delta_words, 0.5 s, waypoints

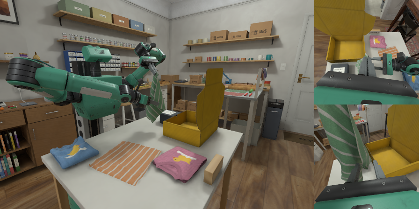R -16 207 852, 73 37 58, 63 -1 -78, 39. L -12 36 909, 44 70 -56, -78 0 -62, 2. Base. Camera 401, 0 25 97, 100 0 0

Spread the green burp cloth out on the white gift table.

R right 11 down 8 away 9 tipaway 0 L right 0 tipaway 0 close 2 B500500500
